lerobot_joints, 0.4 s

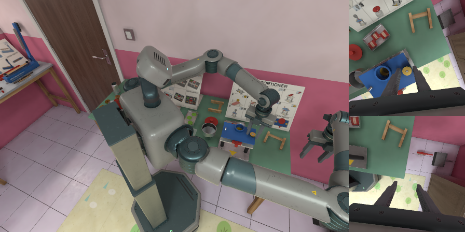R joints 92 64 -86 93 -89 94 -6, 610 -469 197, 0 0 -100, 57 -82 0, 63. L joints 101 -13 -98 80 102 -82 107, 509 -216 193, 0 0 -100, 26 -96 0, 39. Torso joints 703. Base. Camera -127 -495 987, 34 60 -73, 83 -56 -7
{"right_j1.pos": 91.5, "right_j2.pos": 64.2, "right_j3.pos": -86.2, "right_j4.pos": 93.3, "right_j5.pos": -89.0, "right_j6.pos": 94.3, "right_j7.pos": -5.9, "right_grip.pos": 50, "left_j1.pos": 101.3, "left_j2.pos": -13.1, "left_j3.pos": -97.9, "left_j4.pos": 80.5, "left_j5.pos": 102.1, "left_j6.pos": -82.2, "left_j7.pos": 107.2, "left_grip.pos": 30, "t1.pos": 703.2, "forward.pos": 0.0, "left.pos": 0.0, "turn_left.pos": 0.0}

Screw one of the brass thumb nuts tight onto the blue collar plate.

{"right_j1.pos": 91.5, "right_j2.pos": 64.3, "right_j3.pos": -86.2, "right_j4.pos": 93.3, "right_j5.pos": -89.0, "right_j6.pos": 94.3, "right_j7.pos": -5.9, "right_grip.pos": 50, "left_j1.pos": 101.3, "left_j2.pos": -13.0, "left_j3.pos": -98.0, "left_j4.pos": 80.6, "left_j5.pos": 102.1, "left_j6.pos": -82.0, "left_j7.pos": 107.8, "left_grip.pos": 0, "t1.pos": 703.2, "forward.pos": 0.0, "left.pos": 0.1, "turn_left.pos": 0.0}
